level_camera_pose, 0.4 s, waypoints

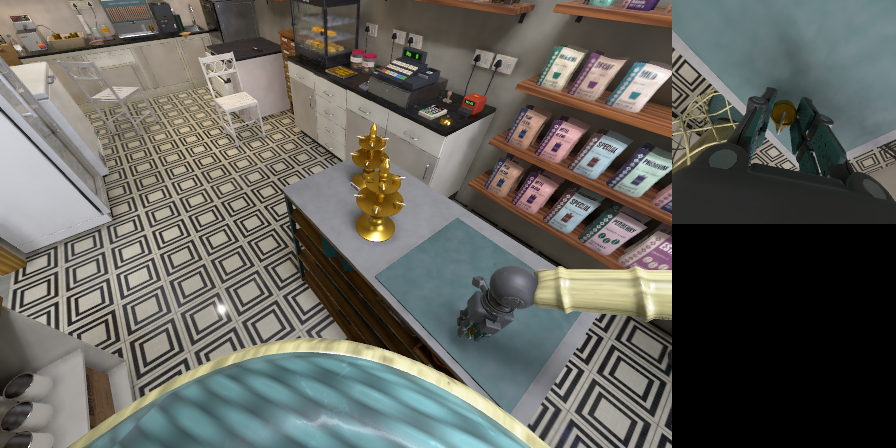R 366 704 253, 0 100 0, 96 0 -29, 30. Base. Camera 1642, 0 74 67, 100 0 0
R592676313500600500596500471030 B500500500

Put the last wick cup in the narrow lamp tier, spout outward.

R569661338500600500582500442025
